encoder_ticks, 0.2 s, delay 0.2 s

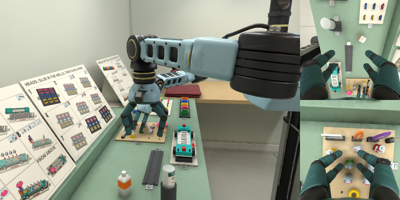R joints 58 33 -71 92 -132 79 -39, 561 -125 45, 34 2 -94, 7 -100 0, 34, tips 19 -25 131, 19 25 131, -19 25 131, -19 -25 131. L joints 101 61 -96 109 -84 92 49, 453 258 202, 0 0 -100, 100 2 0, 69, tips 19 43 131, 19 -43 131, -19 -43 131, -19 43 131. Torso joints 672. Base. Camera 345 814 450, 16 -95 -28, -99 -16 -1
2708,2420,1244,3090,543,2942,1609,34,19,-25,131,19,25,131,-19,25,131,-19,-25,131,3200,2746,960,3288,1097,3096,2600,69,19,43,131,19,-43,131,-19,-43,131,-19,43,131,672,0,0,2048

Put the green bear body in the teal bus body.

2704,2418,1241,3085,538,2934,1610,26,19,-20,131,19,21,131,-19,20,131,-19,-20,131,3200,2746,960,3288,1097,3096,2600,70,19,43,131,19,-42,131,-19,-43,131,-19,43,131,672,0,0,2048
